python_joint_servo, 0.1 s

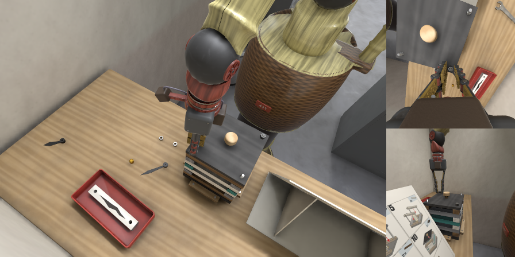R joints 7 13 35 94 0 38 -122, 562 -65 195, 0 0 -100, 91 42 0, 20. Torso joints 358. Base. Camera 813 66 695, -48 -27 -83, -60 80 8
arm.servo_j([0.121, 0.227, 0.612, 1.643, -0.006, 0.657, -2.124])
arm.gripper.move(0.020)
torso.move(0.358)
base.move(0.000, 0.000, 0.000)

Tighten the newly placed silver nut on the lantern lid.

arm.servo_j([0.122, 0.229, 0.610, 1.641, -0.002, 0.663, -2.430])
arm.gripper.move(0.009)
